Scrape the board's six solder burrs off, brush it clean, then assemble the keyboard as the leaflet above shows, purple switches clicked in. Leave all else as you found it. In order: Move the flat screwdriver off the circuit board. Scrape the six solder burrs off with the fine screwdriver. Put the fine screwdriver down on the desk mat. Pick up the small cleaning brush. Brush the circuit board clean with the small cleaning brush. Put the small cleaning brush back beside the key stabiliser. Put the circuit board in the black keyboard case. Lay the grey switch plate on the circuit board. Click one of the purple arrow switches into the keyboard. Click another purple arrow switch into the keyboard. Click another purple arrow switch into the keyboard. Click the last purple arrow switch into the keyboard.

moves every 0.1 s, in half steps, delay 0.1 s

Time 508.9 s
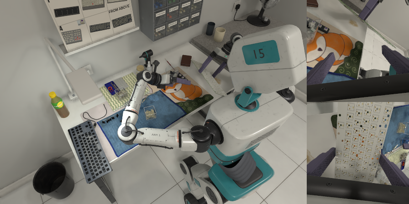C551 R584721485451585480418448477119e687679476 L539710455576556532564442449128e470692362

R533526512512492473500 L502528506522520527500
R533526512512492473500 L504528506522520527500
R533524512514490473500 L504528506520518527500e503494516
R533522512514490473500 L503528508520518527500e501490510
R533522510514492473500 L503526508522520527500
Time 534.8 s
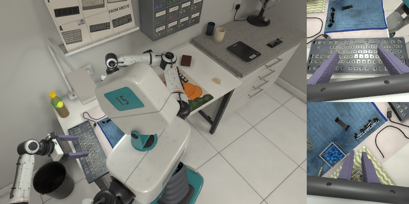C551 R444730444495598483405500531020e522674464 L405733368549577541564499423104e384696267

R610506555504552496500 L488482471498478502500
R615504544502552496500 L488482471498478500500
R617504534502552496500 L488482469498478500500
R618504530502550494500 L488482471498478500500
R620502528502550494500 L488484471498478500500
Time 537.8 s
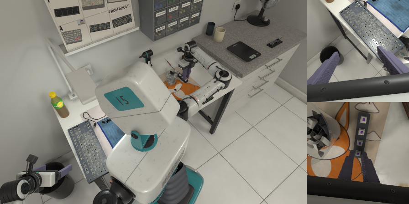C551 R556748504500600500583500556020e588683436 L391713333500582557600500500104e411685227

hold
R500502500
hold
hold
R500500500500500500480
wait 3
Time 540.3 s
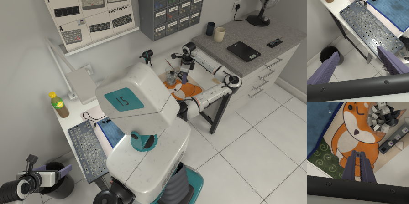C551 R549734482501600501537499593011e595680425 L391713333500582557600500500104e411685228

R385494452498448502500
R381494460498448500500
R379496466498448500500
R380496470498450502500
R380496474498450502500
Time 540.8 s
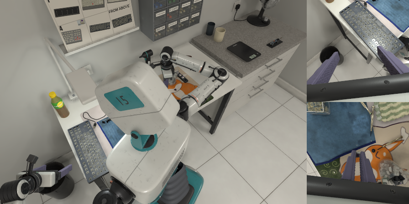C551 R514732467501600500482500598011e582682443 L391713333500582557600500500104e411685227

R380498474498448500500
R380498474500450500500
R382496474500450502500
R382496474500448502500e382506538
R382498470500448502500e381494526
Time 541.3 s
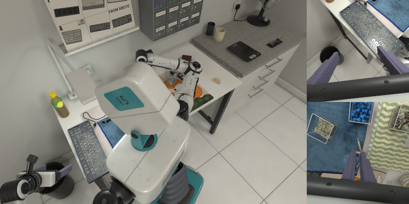C551 R484731461502600499441502581011e551689462 L391713333500582557600500500104e411685227

R383498464500450502500e387482514 Le498502500
R389502453500448502500e396472503
R392504445500448502500e397476495
R399508435500448502500e399482487
R405512426500448502500e402478478
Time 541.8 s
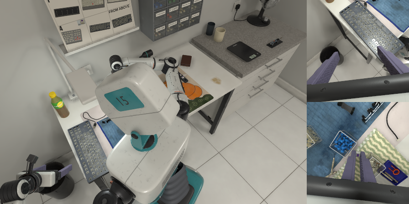C551 R449731448502600500407502538011e518684465 L391713333500582557600500500104e411685227

R408512420500450502500e404480470
R410512418498450502500
R410512418498448502500
R410514418500450502500
R412514420500450502500
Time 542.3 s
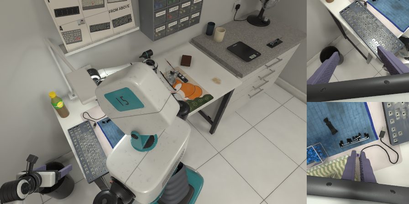C551 R426734429502600500400502493011e490680455 L391713333500582557600500500104e411685228

R415514424500452502500
R430522437500460502500
R449530453500472502500
R472536478498486502500
R492540495
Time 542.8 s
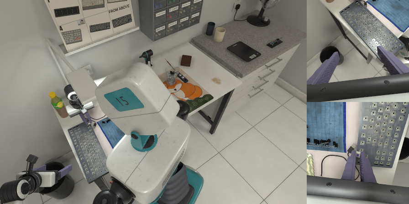C551 R404739408502600501412503452011e469682438 L391713333500582557600500500104e411685228

R500530500
R502518502500500500500
hold
R500502500
hold
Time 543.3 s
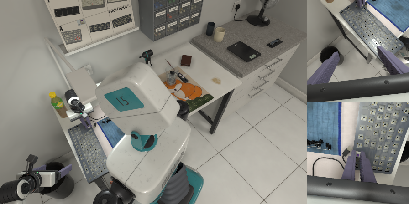C551 R402747407502600501414502448011e468685438 L391713333500582557600500500104e411685227

hold
R498502502
R498504504
hold
R500502500
R500504500
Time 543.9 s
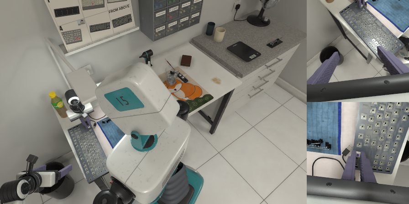C551 R401747407502600501414502448011e468686438 L391713333500582557600500500104e411685227

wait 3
R500502502
hold
hold
R500502502
hold
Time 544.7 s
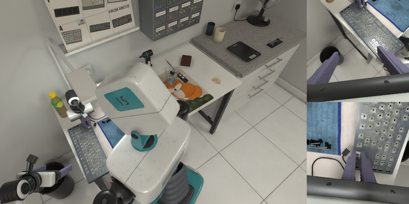C551 R401748407502600501414502448011e468686438 L391713333500582558600500500104e411685227

hold
R500502500
R500502498
R500506498
R500510498
R500512498
R500516498
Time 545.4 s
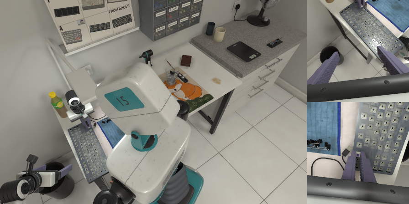C551 R401749407501600501414502449011e468686438 L391713333500582558600500500104e411685228

R500518498500500500500
hold
hold
R500508498
R500500498
R500498498
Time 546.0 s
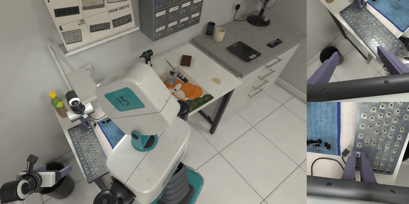C551 R401749407501600501414502449011e468686438 L391713333500582558600500500104e411685227

hold
hold
hold
R500500500500500500510
R500500500500500500505
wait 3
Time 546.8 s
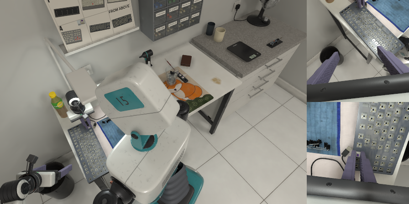C551 R401749407501600501414501449011e469686438 L391713333500582558600500500104e411685228

hold
hold
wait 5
R500486500500500500504
R502470502
R515456513500508500500
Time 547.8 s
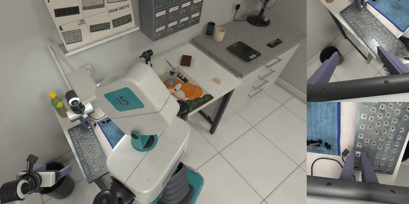C551 R401748407501600501414502449016e468686438 L391713333500582557600500500104e411685227

R532454528500518500500
R558466552500532500500
R577478571500542500500
R587484578500546498500
R590484580500548498500
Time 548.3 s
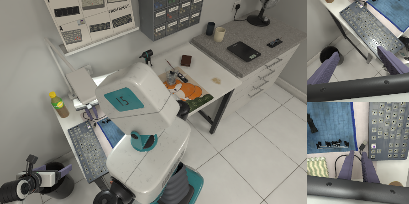C551 R413738418501600501405501469020e480682449 L391713333500582558600500500104e411685227

R588484580498550498500
R588484580498550498500
R589484578500548498500
R591486576500548498500
R595488570500548500500e608494519
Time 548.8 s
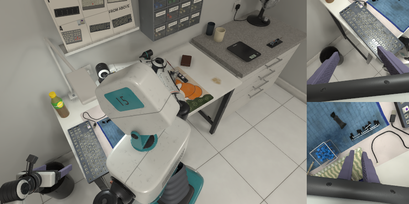C551 R438733440501600500401501516020e507682463 L391713333500582558600500500104e411685227

R600490563500550500500
R606494553500550498500
R609498545500548498500
R613500535500548498500
R616502528500548498500
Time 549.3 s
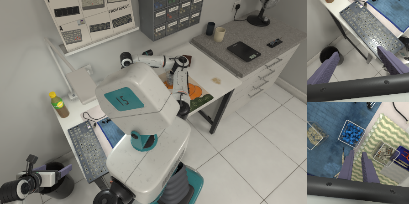C551 R463731455500600499417500556020e539682464 L391713333500582558600500500104e411685227

R616504526500548498500
R616504524500548498500
R616504524500548498500
R616504526500548498500
R616504526500546498500
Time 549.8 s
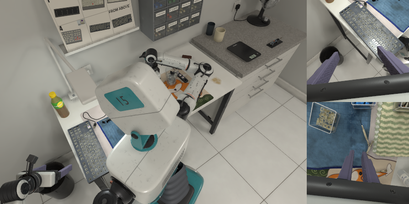C551 R499732464500600499456500590020e570686453 L391713333500582558600500500104e411685227

R616504526500546498500e573516429
R612506533500548498500e567502429
R611506539500548498500e557472426 Le502496498
R609506545500548498500e547450431
R608506551502548498500e530456446
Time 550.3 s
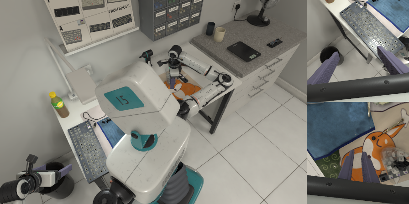C551 R531733473499600499501501600020e591685432 L391713333500582558600500500104e411684227

R602508559502548500500e520478463
R598510564502548500500e507494485
R589512570502552498500e496498506
R569514576502554498500e486498525
R514516583502554498500e468506554
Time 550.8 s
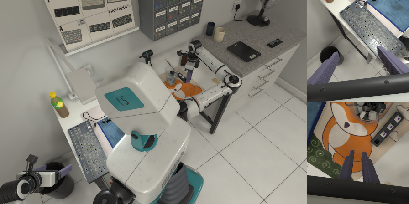C551 R559736489499600499547501588020e596679425 L391713333500582558600500500104e411685227

R462518585502554498500
R439524574502546498500
R442528556502534498500
R460532531502518500500
R483534511
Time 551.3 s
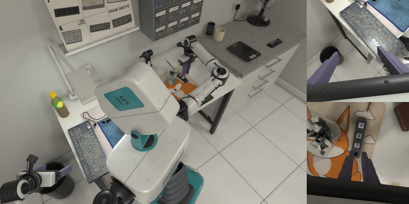C551 R554741509500600499581501558020e584682441 L391713333500582558600500500104e411685227

R496520500
R498506500
hold
R498500500
hold
hold
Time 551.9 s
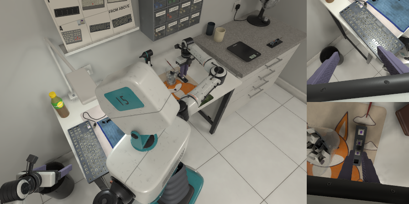C551 R552746510500600500583500556020e583682442 L391713333500582557600500500104e411685227

R498510500
R498518498
R500520498
R500514500
R500508500
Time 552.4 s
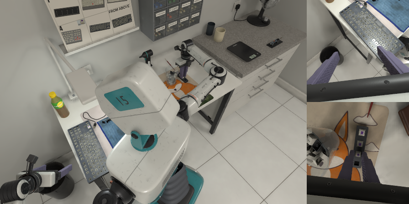C551 R551749510500600500582500557020e583682442 L391713333500582558600500500104e411685227

hold
hold
hold
R500500500500500500480
hold
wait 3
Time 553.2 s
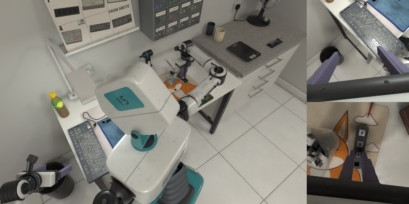C551 R551750510500600500583500557012e583682442 L391713333500582557600500500104e411685227

hold
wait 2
R500488500
R502472500
R504454498
R509444491500494498500
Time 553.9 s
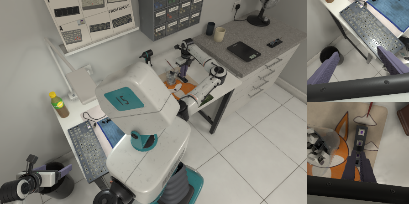C551 R552746510500600500582500557011e583682442 L391713333500582557600500500104e411685227

R540454465500478498500e530494466
R566472437498462500500e552492436
R557484424498452502500e555490424
R525492420498448500500e544494433
R475492424498448500500e525502458
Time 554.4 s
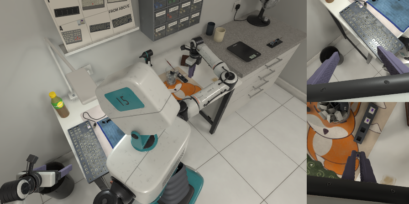C551 R563736496500600501561499579011e592680430 L391713333500582557600500500104e411685227

R429492429496448500500
R403492432496448500500
R393490433498448500500
R388490439498448502500e478510538
R382494448496448502500
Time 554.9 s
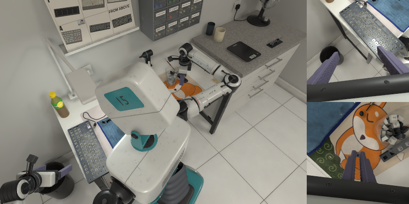C551 R541734477501600501516499599011e595679425 L391713333500582557600500500104e411685227

R379496454496448500500
R379494460498448500500
R377496466498450502500
R378498472498450502500
R378496474498450502500
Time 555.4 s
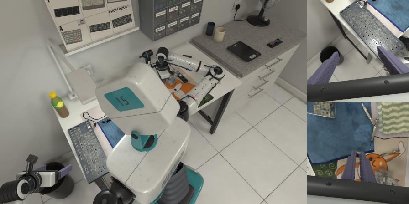C551 R508732466501600499467501594011e580683445 L391713333500582557600500500104e411685227

R376496474500450502500
R378496474500450500500e378520560
R378496474500450500500e375510546
R378498472500450502500e374506531
R379500466500450502500e383488518 Le502498500
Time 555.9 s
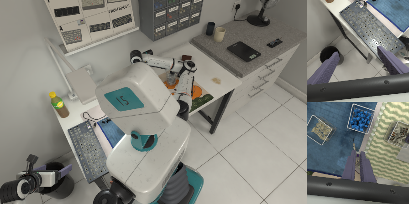C551 R477731459502600499430502571011e547689463 L391713333500582557600500500104e411685227

R383502458500448502500e390470507 Le502500500
R387502451500448502500e394468497
R392506441500448502500e395482489
R395510433500450502500e396494481
R399514427500450502500e396484471
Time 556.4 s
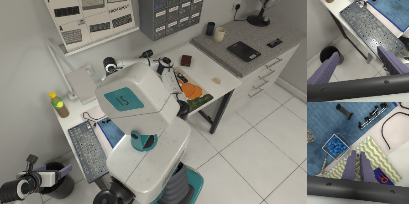C551 R442732445502600500403502523011e514683464 L391713333500582557600500500104e411685227

R401514424500450502500e401478463
R405512422498450502500e403486454
R405514422498450502500
R403514424500450502500
R407516426500452502500
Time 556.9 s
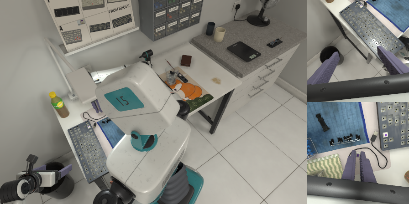C551 R415736423503600501403503475011e485680452 L391713333500582557600500500104e411685228

R422522437498460502500
R441530454498470502500
R468538478500482504500
R490540495
R500532502
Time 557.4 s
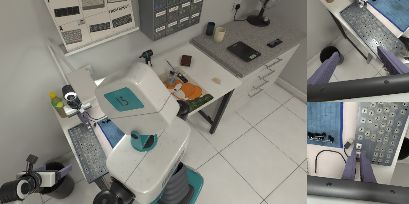C551 R399742411502600502414503448011e468682437 L391713333500582557600500500104e411685228

R500520502
hold
hold
hold
R502502502
R500504502
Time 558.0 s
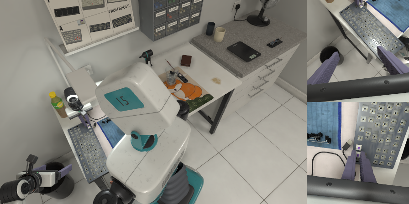C551 R399747411501600501414502448011e468685438 L391713333500582558600500500104e411685227

R500504502
R500502500
R500502500
R500504500
hold
